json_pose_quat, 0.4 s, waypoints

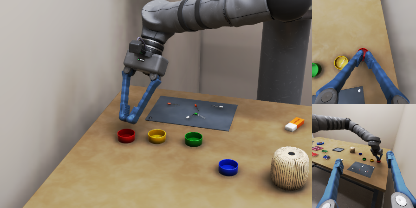R 383 -20 1138, 12 99 -7, 97 -11 20, 124. L 597 371 904, 41 39 -82, 69 -72 0, 5. Camera 791 1446 1487, -21 -87 -45, -97 24 -1
{"right": {"position": [0.383, -0.020, 1.138], "rotation": [0.397, -0.497, -0.537, -0.554], "gripper": 0.124}, "left": {"position": [0.597, 0.371, 0.904], "rotation": [0.110, -0.886, -0.356, -0.278], "gripper": 0.005}}

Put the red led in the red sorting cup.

{"left": {"position": [0.613, 0.387, 0.899], "gripper": 0.006}}
